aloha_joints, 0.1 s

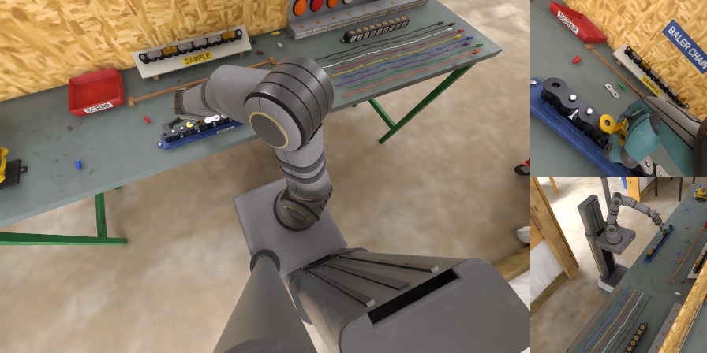R joints -37 12 -5 116 -42 24 70, 465 216 53, 1 8 -100, 100 -2 1, 8, tips 15 24 90, 15 52 92, 6 38 53. Torso joints 512. Base. Camera -9 138 577, 34 -14 -93, -37 -93 0
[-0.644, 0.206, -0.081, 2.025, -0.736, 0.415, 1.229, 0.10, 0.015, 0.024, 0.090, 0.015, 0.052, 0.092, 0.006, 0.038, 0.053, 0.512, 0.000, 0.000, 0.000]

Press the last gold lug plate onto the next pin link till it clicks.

[-0.658, 0.218, -0.097, 2.035, -0.772, 0.396, 1.278, 0.00, 0.015, 0.032, 0.087, 0.017, 0.043, 0.087, 0.006, 0.037, 0.053, 0.512, 0.000, 0.000, 0.000]
